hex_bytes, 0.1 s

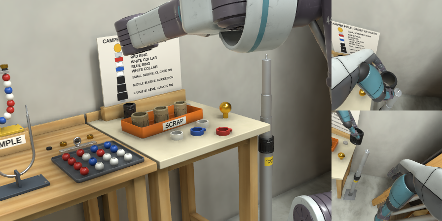R 626 201 1493, 0 100 0, -18 0 98, 119, tips 21 -14 152, 30 130 154, 6 130 155. L 338 205 1645, 47 70 53, 75 -1 -66, 34, tips 22 -21 153, 22 -95 155, 9 -55 78. Camera 1367, -2 29 96, 100 7 0

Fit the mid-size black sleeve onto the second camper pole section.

8008008008008008000008008008008008008008008008008687F9860800800800D77800800800800800800800800800
